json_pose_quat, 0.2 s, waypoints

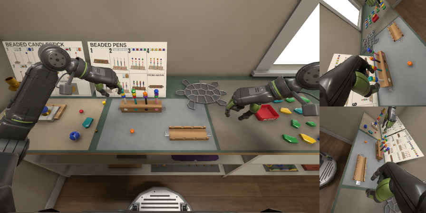R 380 -280 174, -1 0 -100, 35 94 0, 16, tips 15 25 124, 15 69 125, 7 43 74, -10 40 66, -21 39 59. L 489 198 183, 20 3 -98, -28 96 -2, 19, tips 15 -23 124, 15 -71 125, 7 -43 74, -10 -40 66, -22 -39 59. Base. Head 0 50. Camera 98 0 564, 64 0 -77, 0 -100 0
{"right": {"position": [0.380, -0.280, 0.174], "rotation": [0.006, -0.175, -0.984, 0.000], "gripper": 0.016, "thumb": [0.015, 0.025, 0.124], "index": [0.015, 0.069, 0.125], "middle": [0.007, 0.043, 0.074], "ring": [-0.010, 0.040, 0.066], "little": [-0.021, 0.039, 0.059]}, "left": {"position": [0.489, 0.198, 0.183], "rotation": [0.101, -0.139, 0.985, 0.003], "gripper": 0.019, "thumb": [0.015, -0.023, 0.124], "index": [0.015, -0.071, 0.125], "middle": [0.007, -0.043, 0.074], "ring": [-0.010, -0.040, 0.066], "little": [-0.022, -0.039, 0.059]}, "base": [0.000, 0.000, 0.000], "head": [0.001, 0.874]}

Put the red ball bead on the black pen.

{"right": {"position": [0.381, -0.280, 0.173], "rotation": [0.005, -0.177, -0.984, -0.001], "gripper": 0.017, "thumb": [0.015, 0.025, 0.125], "index": [0.015, 0.069, 0.126], "ring": [-0.010, 0.041, 0.066], "little": [-0.021, 0.039, 0.058]}, "left": {"position": [0.490, 0.282, 0.150], "rotation": [0.064, -0.281, 0.958, 0.001], "gripper": 0.018, "ring": [-0.009, -0.040, 0.065], "little": [-0.021, -0.039, 0.059]}}
